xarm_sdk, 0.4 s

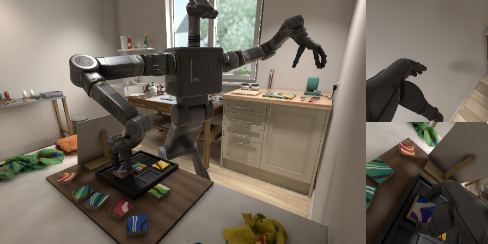R 211 -471 69, 0 0 -100, -91 -41 0, 52, tips 15 14 124, 24 81 125, 7 81 125, -10 43 56, -22 42 51. L 362 397 431, 1 0 -100, -100 0 -1, 96, tips 15 12 123, 21 -106 124, 4 -106 125, -13 -107 122, -28 -104 102. Base. Camera 898 -575 470, -83 46 -31, 49 87 -2
right.set_servo_cartesian([211.4, -470.8, 68.7, 179.8, 0.1, -65.7])
right.set_gripper_position(457)
right.move_thumb(14.8, 14.3, 124.3)
right.move_index(23.6, 80.8, 125.4)
right.move_middle(6.5, 80.9, 125.1)
right.move_ring(-10.2, 42.7, 55.6)
right.move_little(-22.0, 41.9, 50.9)
left.set_servo_cartesian([361.6, 396.9, 431.0, -179.6, 0.0, -90.0])
left.set_gripper_position(850)
left.move_thumb(15.0, 12.0, 123.1)
left.move_index(21.1, -105.7, 124.2)
left.move_middle(4.0, -106.2, 125.3)
left.move_ring(-12.6, -106.9, 121.5)
left.move_little(-28.1, -104.4, 102.2)
base.move(0.0, 0.0, 0.0)

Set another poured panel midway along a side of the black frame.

right.set_servo_cartesian([212.6, -471.0, 50.9, 180.2, -0.2, -65.7])
right.set_gripper_position(326)
right.move_thumb(15.7, 25.5, 122.5)
right.move_index(23.7, 75.4, 124.5)
right.move_middle(6.3, 75.6, 124.1)
right.move_ring(-10.4, 43.0, 55.3)
right.move_little(-21.4, 41.0, 51.6)
left.set_servo_cartesian([361.5, 397.0, 430.9, -179.6, -0.1, -90.0])
